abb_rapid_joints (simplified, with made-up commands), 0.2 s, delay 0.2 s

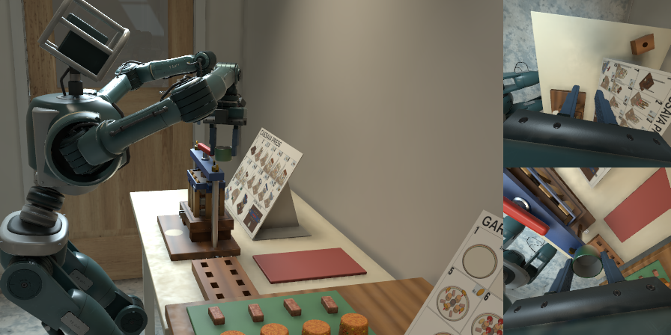R joints 121 30 -98 98 -63 103 5, 412 -128 300, -6 -14 -99, 88 -47 1, 49. L joints 125 59 -105 96 -70 103 -59, 440 323 301, 0 0 -100, 99 -10 0, 30. Torso joints 301. Base. Camera 89 -1615 658, 25 93 -26, 97 -25 3
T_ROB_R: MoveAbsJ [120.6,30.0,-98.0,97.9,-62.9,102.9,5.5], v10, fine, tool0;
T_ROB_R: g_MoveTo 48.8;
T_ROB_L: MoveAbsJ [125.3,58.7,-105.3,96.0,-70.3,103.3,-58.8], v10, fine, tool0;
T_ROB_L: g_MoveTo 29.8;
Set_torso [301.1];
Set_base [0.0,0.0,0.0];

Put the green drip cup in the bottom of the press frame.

T_ROB_R: MoveAbsJ [121.3,29.2,-93.6,107.6,-62.8,102.0,-14.4], v200, fine, tool0;
T_ROB_R: g_MoveTo 40.4;
Set_base [0.1,0.1,0.0];
